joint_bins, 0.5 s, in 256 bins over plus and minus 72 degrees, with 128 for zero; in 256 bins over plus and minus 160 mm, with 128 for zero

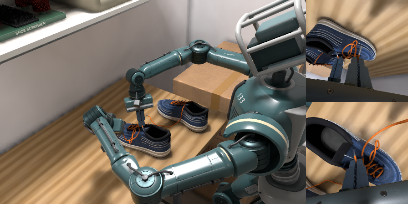R joints 98 4 -104 62 113 -81 104, 511 28 122, -14 12 -98, 76 65 -3, 2. L joints 81 47 -74 83 112 -75 -44, 539 168 172, 5 -60 -80, 97 21 -10, 2. Torso joints 371. Base. Camera 24 884 919, 37 -73 -57, -90 -43 -3

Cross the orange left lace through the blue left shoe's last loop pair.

138 116 115 134 115 124 161 0 128 128 128 128 128 128 128 0 129 128 128 128
